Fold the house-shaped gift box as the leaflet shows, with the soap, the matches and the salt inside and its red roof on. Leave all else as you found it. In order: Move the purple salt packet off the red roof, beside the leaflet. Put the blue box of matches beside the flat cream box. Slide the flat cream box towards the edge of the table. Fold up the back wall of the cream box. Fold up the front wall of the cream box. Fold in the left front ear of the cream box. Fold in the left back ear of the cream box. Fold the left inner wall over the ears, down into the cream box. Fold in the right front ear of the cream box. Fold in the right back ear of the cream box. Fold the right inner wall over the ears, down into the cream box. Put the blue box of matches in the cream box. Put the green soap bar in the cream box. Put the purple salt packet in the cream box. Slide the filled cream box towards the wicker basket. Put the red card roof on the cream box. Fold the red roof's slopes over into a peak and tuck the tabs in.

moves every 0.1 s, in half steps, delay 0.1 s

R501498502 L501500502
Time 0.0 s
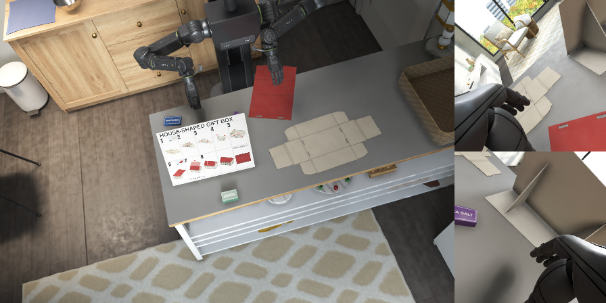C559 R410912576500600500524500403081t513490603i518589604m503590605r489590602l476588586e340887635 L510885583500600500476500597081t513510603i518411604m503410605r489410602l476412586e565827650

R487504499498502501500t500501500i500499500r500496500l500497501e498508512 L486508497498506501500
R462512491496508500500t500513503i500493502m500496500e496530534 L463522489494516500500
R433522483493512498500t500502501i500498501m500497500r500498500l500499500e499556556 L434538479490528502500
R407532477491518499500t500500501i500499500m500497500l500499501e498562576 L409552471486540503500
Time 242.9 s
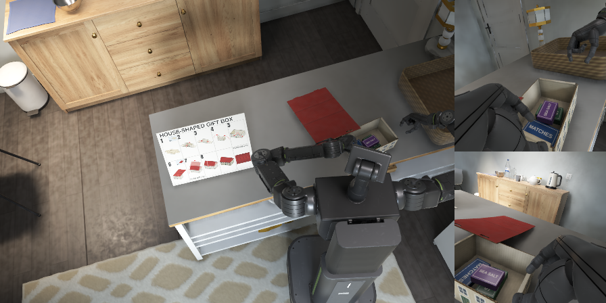C559 R655903506449584485457490590018t513518605i513561606m505536562r492534556l482533550e699858420 L596903483552585492471509405018t512482605i513439605m505464562r492467556l482467550e492887462

R457506517500498496500e493498526 L446508515e445476485
R433510527502498493500 L416512527501502502500
R414512534503498490500 L394514536
R406512539503498490500 L380516539499502503500
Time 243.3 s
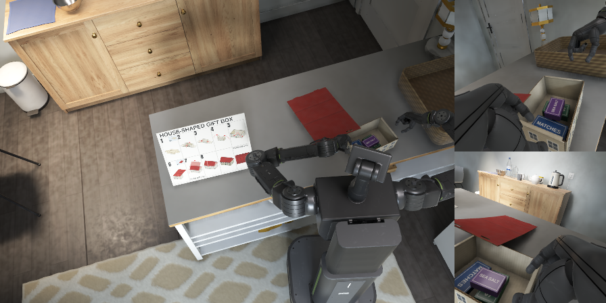C559 R649904509451586484456491589018t513518605i513561606m505536562r492534556l482533550e698858423 L589904486552585492470509405018t512482605i513439605m505464562r492467556l482467550e486886460

R402512541504498490500 L376514540499502503500
R400514540504498490500 L374516541500502504500
R400514540504500490500 L374514541500502504500
R402516541504500490500 L375516543
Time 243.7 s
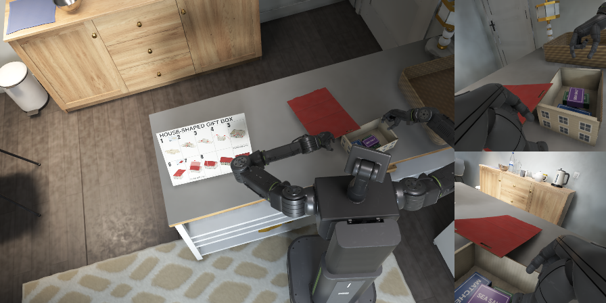C559 R635906515456588485454492589018t513518605i513561606m505536562r492534556l482533550e695860432 L570906492550586491469508405018t512482605i513439605m505464562r492467556l482467550e471881452

R405516542503500490500 L381518543500500504500
R421520540503498492500e461502565 L402522541
R437526538 L426526540e471470475
R457534538 L452534541
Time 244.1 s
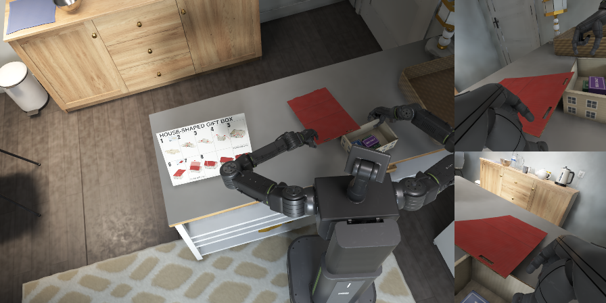C559 R622908521460591486454493588018t513518605i513561606m505536562r492534556l482533550e689862443 L553908498548587490469507405018t512482605i513439605m505464562r492467556l482467550e460875442

R470538538 L471538540
R481532529 L484532530
L492522518
L497510508500500500500
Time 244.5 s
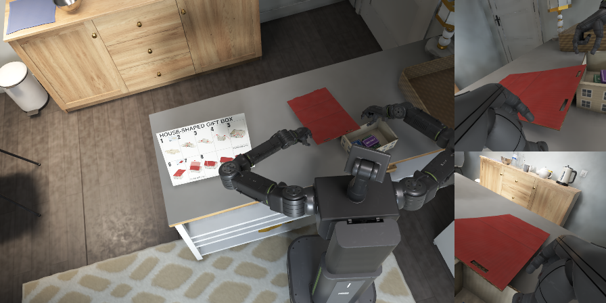C559 R617913527460591486453493588018t513518605i513561606m505536562r492534556l482533550e684864449 L548913504548587490469507405018t512482605i513439605m505464562r492467556l482467550e459874441

hold
hold
hold
R500516500 L501514497
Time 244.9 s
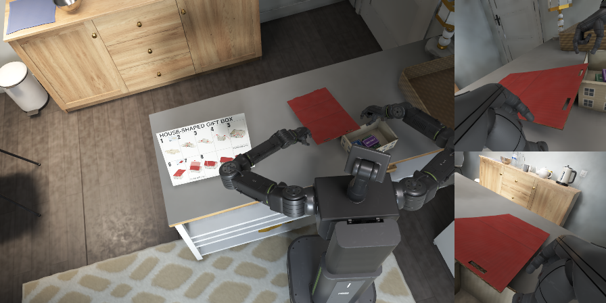C559 R616914527461591486453493588018t513518605i513561606m505536562r492534556l482533550e683865450 L548914505548587490469507405018t512482605i513439605m505464562r492467556l482467550e459874442

R498530501 L502528499
R497542499 L502540499
R497546499 L502546499
R497546499 L502548499
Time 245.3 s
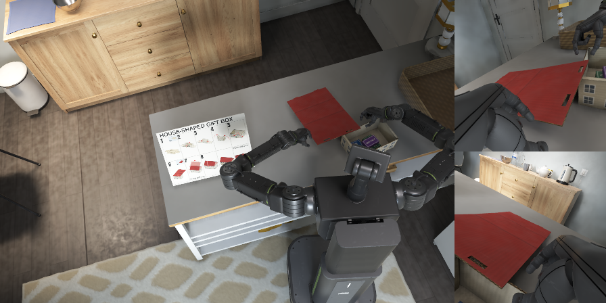C559 R616918527460591486453493588018t513518605i513561606m505536562r492534556l482533550e683866450 L548918505548587490468507405018t512482605i513439605m505464562r492467556l482467550e459875442

R497544499 L502546499
R495532498 L506536500
R490520496 L510522503
R486510493 L514510503
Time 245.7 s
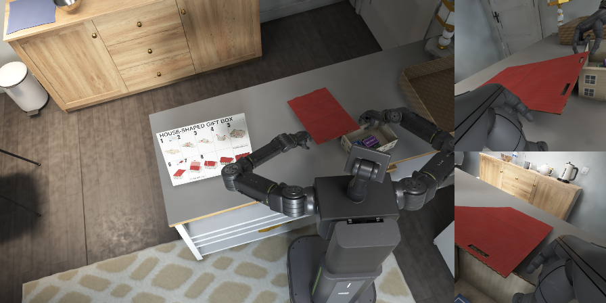C559 R616924527460591486453493588018t513518605i513561606m505536562r492534556l482533550e681869451 L549924505548587490469506405018t512482605i513439605m505464562r492467556l482467550e461878442

R484504491 L514504503
R484502491 L516502502
R484498493 L514500503
R488490496 L512490502
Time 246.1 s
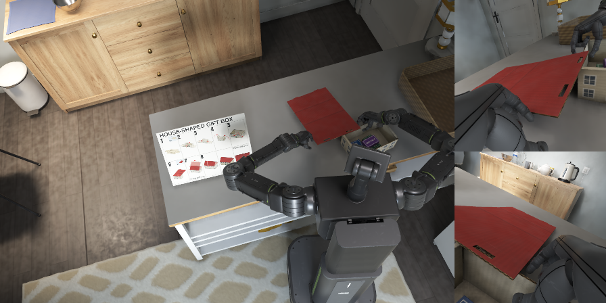C559 R613924526461591486453493588018t513518605i512561606m505536562r492534556l482533550e681870451 L551924506548587490468507405018t512482605i513439605m505464562r492467556l482467550e463880443

R492480497 L507480502
R497470497 L504470500
R497466497 L502466499i500498501
R497464497i501500500 L501462497i500497501
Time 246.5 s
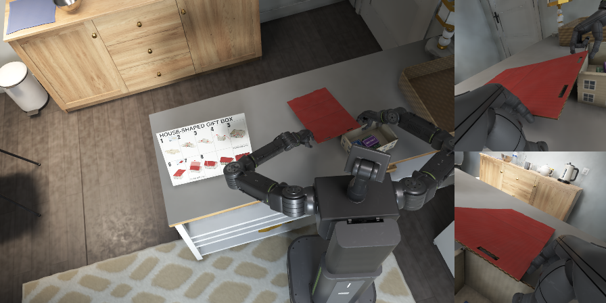C559 R613921526461591487454493588018t513518605i512561606m505536562r492534556l482533550e681868451 L552921506548587490469507405017t512482605i513442605m505464562r492467556l482467550e463879444

R497464497 L501464497
R497474497 L501474497i500496501
hold
Li500495501
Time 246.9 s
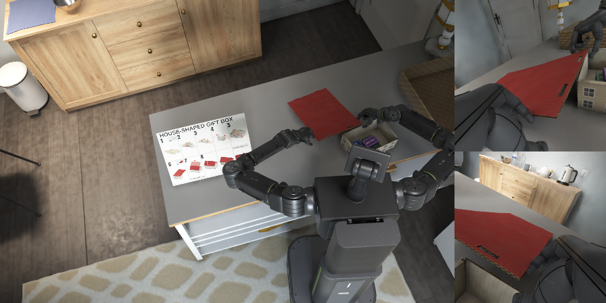C559 R613916526461591487454493588018t513518605i512560605m505536562r492534556l482533550e682866451 L552917506548587490469507405017t512482605i513441605m505464562r492467556l482467550e462877444

Ri501500499 L504498499
Li500495500
Li500495500
hold
R497500497i502501501 Li500494501
R497498497 L504498499
R500496494 L510496498
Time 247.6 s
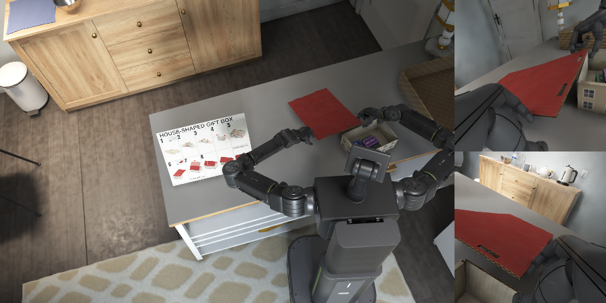C559 R613916526460591487454493588018t513518605i512560604m505536562r492534556l482533550e682866451 L552916506548587490469506405017t512482605i512441605m505464562r492467556l482467550e462877444

R516494487 L528490489i500494500
R535490480e522482479 L550488480500500500500
R552488475500496500500i501501501 L566486472500498500500i501492500e530508531
R560486472 L574486469
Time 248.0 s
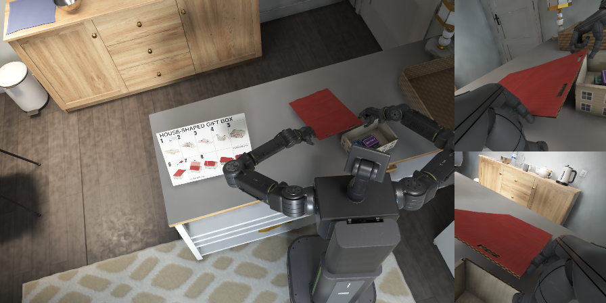C559 R615915525461591487454493589018t513518605i513560605m505536562r492534556l482533550e684865449 L554915505548587490469506405016t512482605i512442605m505464562r492467556l482467550e463877445

R564488471500494500500 L575486466502498499500i501491501
R564488471 L575486466
R563488469 L575486466502498499500i501490502
R564486471500494500500 L577486465
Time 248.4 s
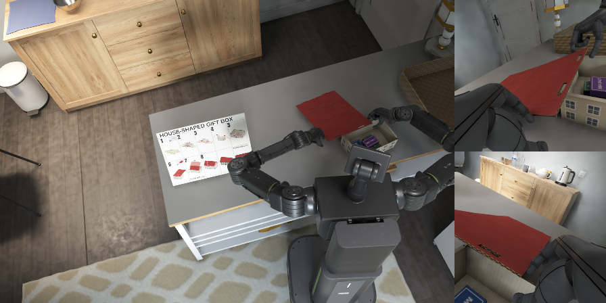C559 R626912521461591487453493588018t513518605i512561606m505536562r492534556l482533550e690863442 L566913501548587491471506405017t512482605i513441605m505464562r492467556l482467550e470881451

R563486469 L577486465499498498500
R563488469i502500500 L577486465i501491501
R563488469498494501500 L577486465500498500500e561510540
R563488469 L577486465e563508540
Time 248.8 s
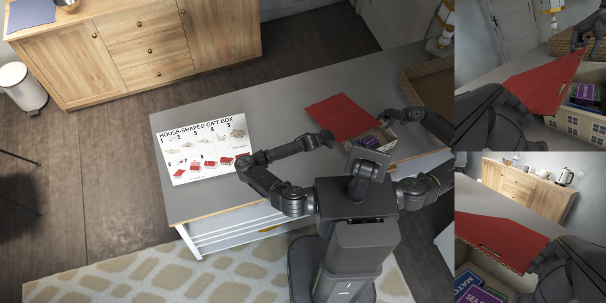C559 R635910518461591486452492587018t513518605i512561606m505536562r492534556l482533550e693862437 L575911496548587492472506404017t512482605i512440606m505464562r492467556l482467550e475884454

R562486471500494500500i502500500 L577484465502498499500e567506540
R561488469500494500500 L575484466i501490500
R561488469 L575484466
R557488471499494498500 L570486470
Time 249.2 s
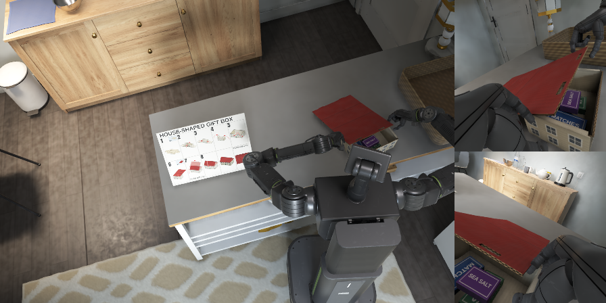C559 R646908514461591486451493587018t513518605i512560605m505536562r492534556l482533550e695861431 L586909492548587493474506404017t512482605i512441605m505464562r492467556l482467550e484886459

R541492477 L553490477500500500500i501489501
Ri502501501
Li502489501
hold
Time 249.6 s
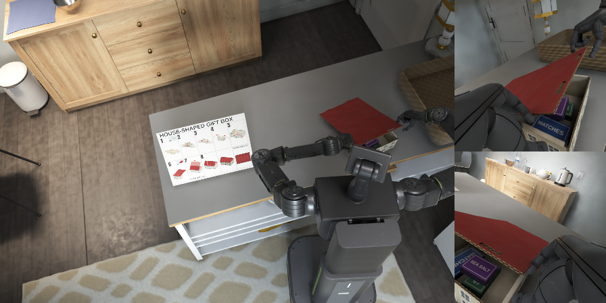C559 R654907511462591485450493586018t513518605i512560605m505536562r492534556l482533550e697859427 L595907488548587493475506403017t512482605i512440605m505464562r492467556l482467550e493888462

hold
Ri503501500 L504502499501500497500
R492512497500494500500 L505512496
R492522497 L506520493501498497500i501489501
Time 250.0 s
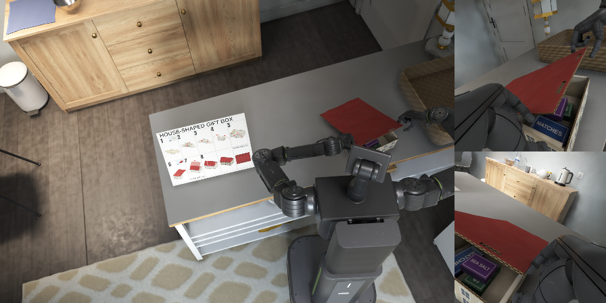C559 R654906511462591485449493586018t513518605i512560605m505536562r492534556l482533550e697859427 L595907488548587493475506403017t512482605i513440605m505464562r492467556l482467550e493888463

R492528497 L507526491
R493528494498494501500 L508526493500498500500
R493526492 L506526493
R492522490 L506522493i502489501
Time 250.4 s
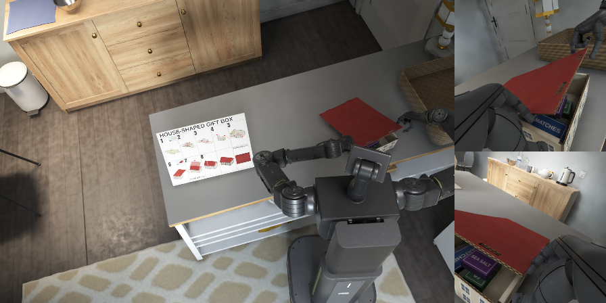C559 R655910511462591484448493585018t513518605i513560605m505536562r492534556l482533550e697861428 L596911487549587494477506403018t512482605i513440605m505464562r492467556l482467550e494891461

R493516492
L505510496
hold
L504504499
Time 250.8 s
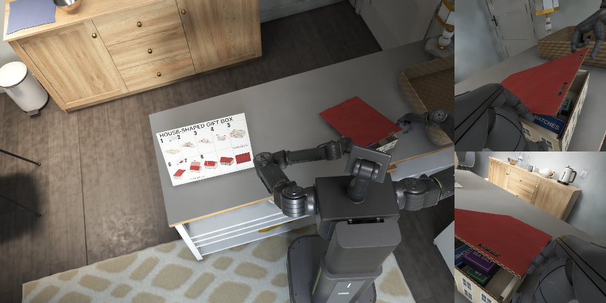C559 R655912511462591484448494585018t513518605i513560605m505536562r492534556l482533550e697861428 L596912486549587494477506403018t513482605i513439605m505464562r492467556l482467550e494892461

Ri502502501
hold
R489504494
R486504491500498500500 L499502498i501490501
R484502487 L496502495502504499500
R481502486 L493502494
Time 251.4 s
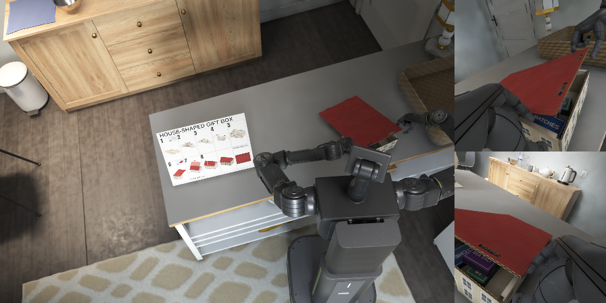C559 R655912511462591484448494585018t513518605i512561606m505536562r492534556l482533550e697861428 L596912486548587494477506403018t513482605i513439605m505464562r492467556l482467550e494892460

R481502486501500502500 L493500492
Ri503500501
R486502491 L499500496
hold
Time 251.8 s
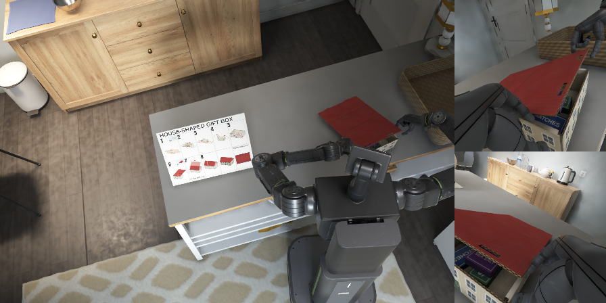C559 R653912509462591484449493586018t513518605i512561606m505536562r492534556l482533550e697861426 L594912485548587494476507403018t512482605i512439606m505464562r492467556l482467550e492892460

Ri503501500
Ri503501500
hold
R491502495 L504502499i502489500
R494502496500496500500 L506502498
Ri502502500 L508502499
R497502497 L510502498
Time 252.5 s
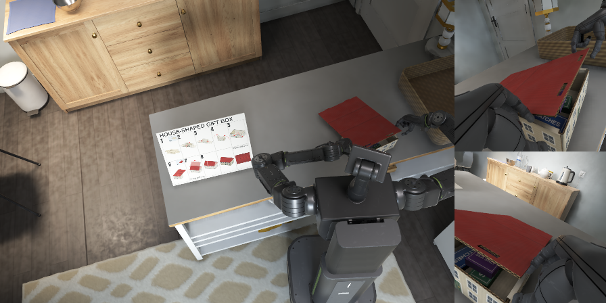C559 R653912509461591484449493586018t513518605i513560606m505536562r492534556l482533550e697861426 L594912485548587494476507403018t513482605i513439605m505464562r492467556l482467550e492892460

R497504497500494500500 L512502497
R497504497 L512502497500500500500
R497502499 L512500497
R499502498 L505500496
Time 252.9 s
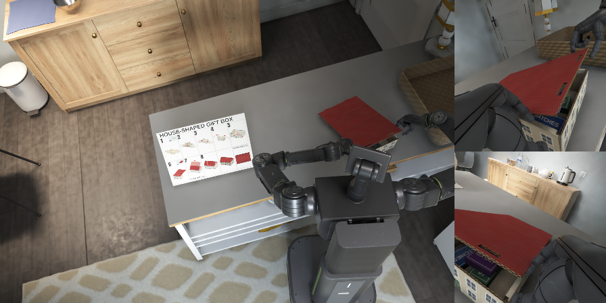C559 R654912510462591484448493585018t513518605i513561605m505536562r492534556l482533550e697861426 L595912485548587494476507403018t513482605i513440605m505464562r492467556l482467550e493892460

R502502499 L500500496e501488508
R504502500 L493500494e493488505
R505502502 L491502493i501491501e491488504
R510500503 L486500493
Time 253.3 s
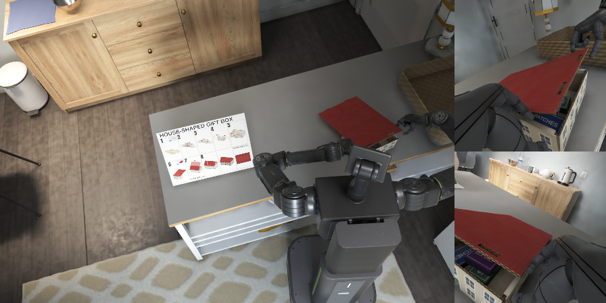C559 R655912510461591484447493585018t513518605i514561605m505536562r492534556l482533550e697861427 L595912485548587494477507403020t513482605i513435605m505464562r492467556l482467550e493892460

R515496505 L481498490i500496501
R530488512 L466490484i500500501
R542480518i499499500 L454482477i499507500
R536482516i498499500 L458484480i499509499
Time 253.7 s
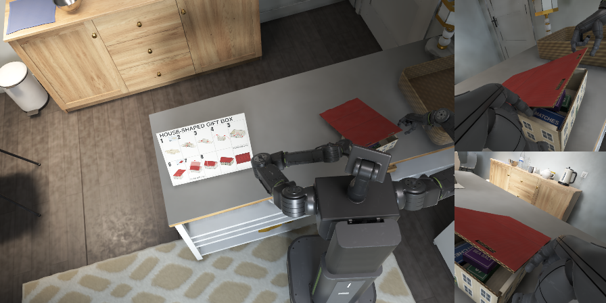C559 R657912511462591483447493584018t513518605i515562605m505536562r492534556l482533550e697861428 L593912484548587494476507403023t512482605i514430607m505464562r492467556l482467550e491891459

hold
hold
hold
R502500499 Li500501500
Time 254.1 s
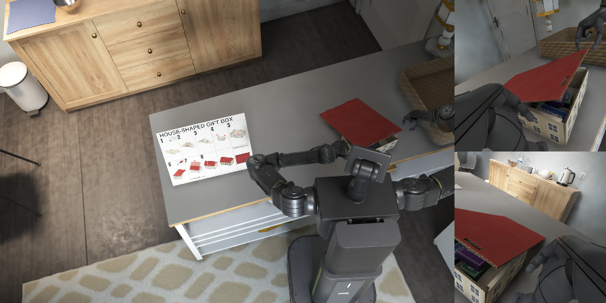C559 R662909513462591483447493584018t513518605i513561606m505536562r492534556l482533550e696861429 L588910481548587494476507403018t512482605i513438606m505464562r492467556l482467550e486890458

R499500498
R498498501t500503500i500497500 L494502502499498496500t500503500i500498500
R488494513496508510500t500508500i500491500 L481504527497490488500t500509500i500492500
R478488530487516522500t500505499i500494499e488500529 L465506557494482474500t500514500i500487500
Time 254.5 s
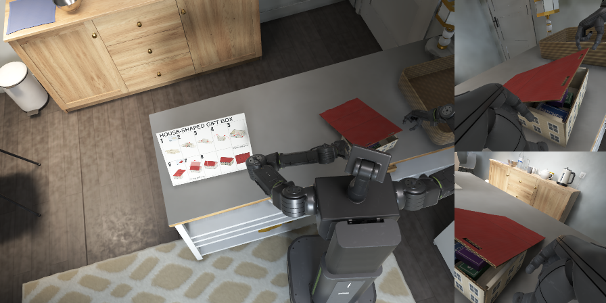C559 R662909514461591483447493585013t513521605i513558606m505536562r492534556l482533550e696861429 L587909482550587494477507403023t512485605i513436606m505464562r492467556l482467550e485890457

R465482548480528536500t501517495i502483495m500500498r500500498l500500498 L444510591492472462500t500513500i500488500
R456478563475534546500t500503500i500496500m500501500r500499500l500500499 L430514616490464452500e440506451
R452476569473538552500m500500501 L422514628488460447500e446508450
R452476569474540553500t499497502i499503502m500500501r500500501l500500501 L417516634486456443500e459512456
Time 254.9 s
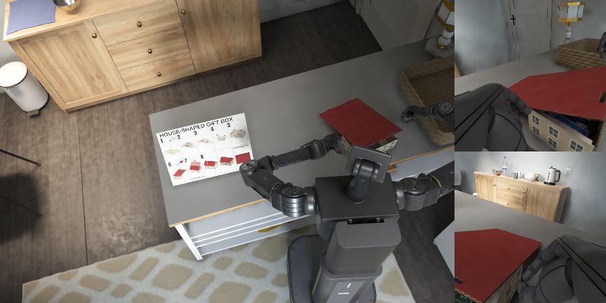C559 R657906520444580481460493591000t513530603i514548604m505537562r492534555l482533549e694863434 L581910495565576498491505400041t512497605i513424606m505464562r492467556l482467550e479892452

R454484559475538551500t500506498i501493497r500500499 L416516636486456443500e475518463
R458492545477536546500t502522491i504477490m500500497r500500498l501501498 L416516636487456441500e491522471
R464502527485526532500t500503499i500497499m500500499r500500499l501500500 L418516636488456442500e505526481
R470512510t501502500i500499500m500500497r500500498l500500498e494518502 L420518635487454441500e519530488
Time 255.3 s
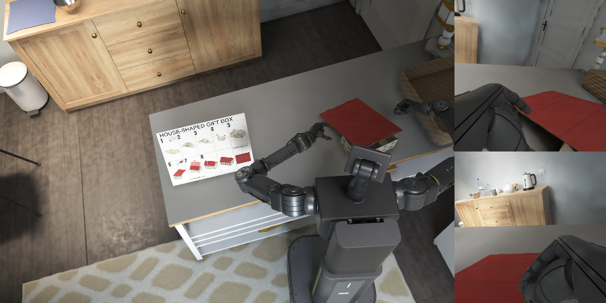C559 R649903529422561484479498598000t512534602i515542603m505537561r492533554l482533549e690866440 L569912516583554510513497401042t512498605i513424606m505464562r492467556l482467550e474894445

R473526491497506508500t500498501i499503501m500500497r500500497l500500498 L426520633486452439500
R475538480t500496502i499506502m500500502r500500501l500500501 L433524625485452439500
R483534479r500500502 L452532607480462450500
L472540586472474462500
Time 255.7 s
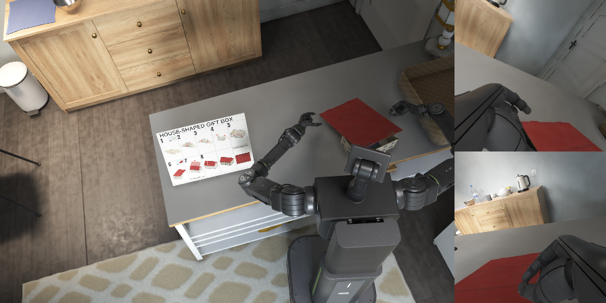C559 R645907529418556486483500599000t512530604i513548605m505537562r492533554l482533549e690870439 L558914538592526529534480408042t512498605i513424606m505464562r492467556l482467550e480901444

Rr500500501 L497546563467486472500
L516550545464492480500
L519538527473496487500
hold
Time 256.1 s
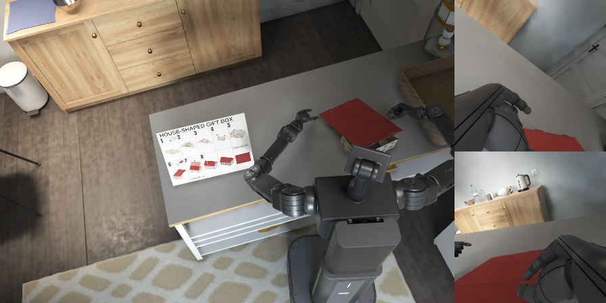C559 R645908528418556486483500599001t512529605i513549605m505537562r492533555l482533550e690870439 L558921547593518531536460415042t512498605i513424606m505464562r492467556l482467550e485899450

hold
hold
hold
hold
R502516493
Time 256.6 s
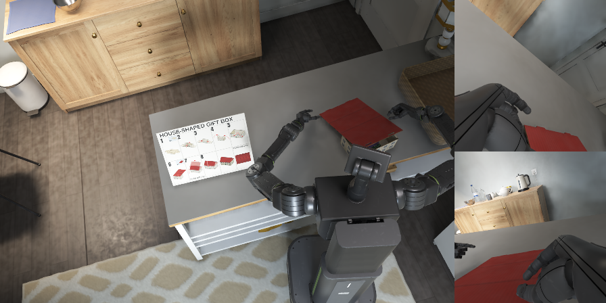C559 R645908528418556486483500599001t512529605i513549605m505537562r492533555l482533550e690870439 L559922547593518531536458417042t512498605i513424606m505464562r492467556l482467550e486898451

R504530488e500516494 L499502498
R506542483
R507546480
R506546483e497526486
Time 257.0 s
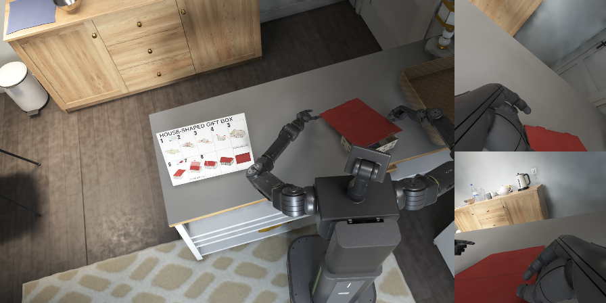C559 R645912526418556486483500599001t512529605i513549605m505537562r492533555l482533550e690872438 L559922547593518531536458417042t512498605i513424606m505464562r492467556l482467550e486899451

R505546485
R504542488
R501534491
R500524494
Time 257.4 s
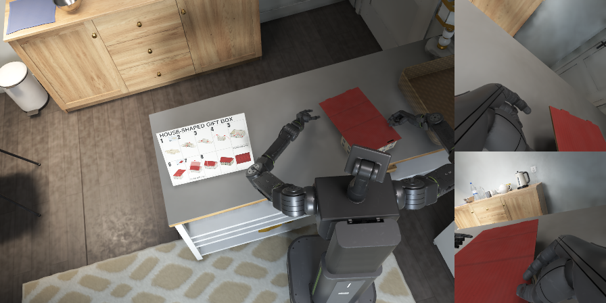C559 R646919524418556486483500599001t513529605i513549605m505537562r492533555l482533550e689876436 L559922547593518531536458417042t512498605i513424606m505464562r492467556l482467550e486899451

hold
hold
Rt497499500
hold
Rt496498500
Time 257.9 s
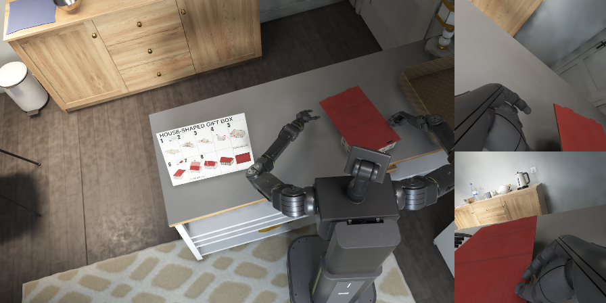C559 R647920524418555487484499599001t515530604i514549605m505537562r492533555l482533550e689878436 L559922547593518531536458417042t512498605i513424606m505464562r492467556l482467550e486898451

Rt495498500i498501500 L503502503
L523502510
L544502519
Rt494498500i498501501 L562502525e552494533
L567500527e557490535
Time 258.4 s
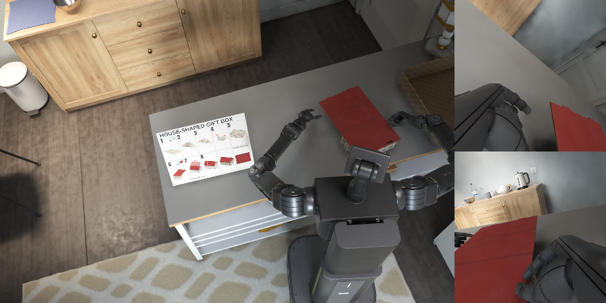C559 R646919524418555487484499599001t514530604i514549605m505537562r492533555l482533550e689878436 L562922549593518531536458417042t512498605i513424606m505464562r492467556l482467550e489899452

Rt494498500 L567500527e559488535
Rt493498500 L562500525503500501500e559494528
Ri498502500 L546500518521500509500
L528498510541500516500
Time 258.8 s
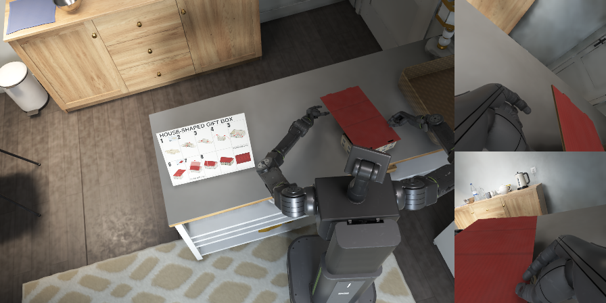C559 R647919524418555487484499599001t515530604i513549606m505537562r492533555l482533550e689878436 L572921553593518531536458416042t512498605i513424606m505464562r492467556l482467550e498898457

Rt492497500 L513486501558500522500
L507468495569500522500
Rt491497500 L505450491573500523500
Ri498502500 L506440487575498522500
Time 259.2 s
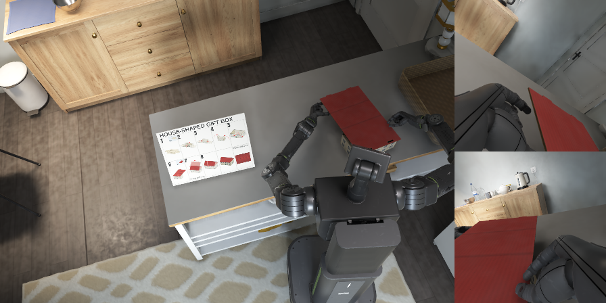C559 R647919524418555487484499599001t514530604i513549605m505537562r492533555l482533550e689878436 L575919554592519535538487408042t512498605i513424606m505464562r492467556l482467550e504904454

L505436481576500519500
Rt490496500 L508436476576500519500t500499500i500501500
L507438474576502519500t501489500i501510500m500500499r500499498l501500499
Rt488495501 L510440470576504519500t500500499i500499500m500499500r500499500l501500500
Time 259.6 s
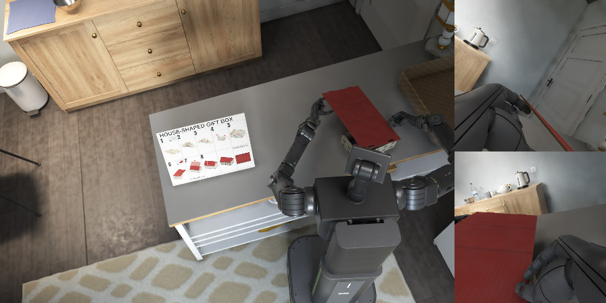C559 R647920524418555486484500599000t515531604i513550605m505537562r492533555l482533550e689878436 L576909551590514541537527411041t512497605i513425606m505464562r492467556l482467550e510911448

L512442465578506518500t500503500
Rt487494501i499500500 L512448461576506519500m500500501
Rt486494500i500499500 L515452457576508519500
Rt485493500 L516456455575508520500
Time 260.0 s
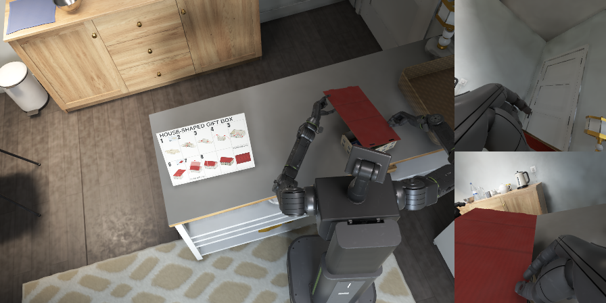C559 R647920524418555486484500599000t516531605i513551606m505537562r492533555l482533550e689878436 L578899545590506543528567431043t512498605i513423606m505463563r492466556l482467550e515915444

L518458454575510522500
R495512498t485493500 L518460452575508522500
Rt484492500 L519466450574508524500t501499500e505490513
Rt484492499 L522472446573506527500
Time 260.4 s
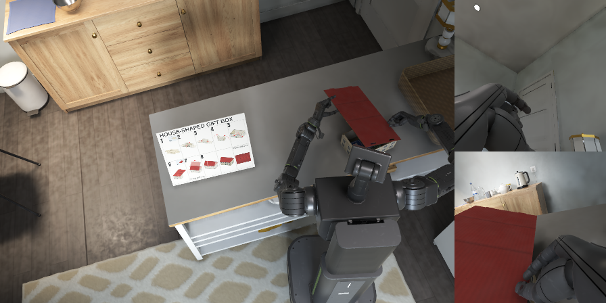C559 R647919524418555486484500599000t515531605i513550606m505537562r492533555l482533550e689877436 L581892538591501541516591462043t512499605i513423606m505463563r492466556l482467550e516914446

L523476444572504530500
Rt483492499 L524480441572502530500
Rt483492499 L524484441572502530500
L523488439572502530500
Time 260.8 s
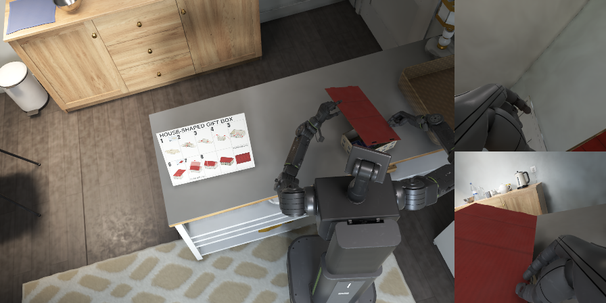C559 R647919524418555486484500599001t514530604i513550606m505537562r492533555l482533550e688877437 L585889531592501540502600493042t513498605i513423606m505463563r492466556l482467550e516913446

Rt483492499 L524494441572502530500
L525500438572502530500
Rt482492499 L527504438572502530500
L525508438572502530500
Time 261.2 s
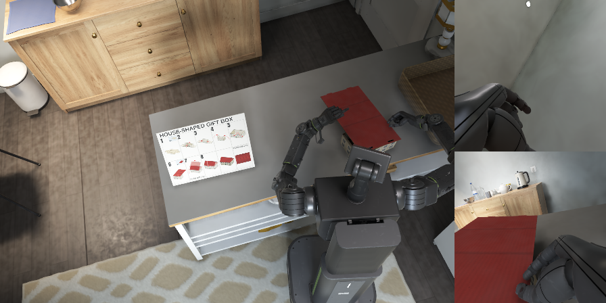C559 R646919524418555486484500599002t513529604i513549605m505537562r492533555l482533550e688878437 L589887521592500540486594530042t513498605i513423606m505463563r492466556l482467550e514913447

L525512438573502531500
L526518440573502531500
L524524441573502531500
Rt482492499 L524528441572502530500
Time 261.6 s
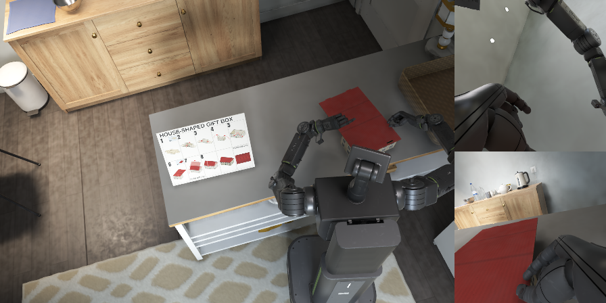C559 R646919524418555486484500599002t513529604i513549605m505537562r492533555l482533550e688878437 L593889512592501540472573562042t513498605i513423606m505463563r492466556l482467550e511912447

L523532444572502530500
L520536447572502530500
L519540451572500530500
Rt483492500 L517544457572500530500e477494501
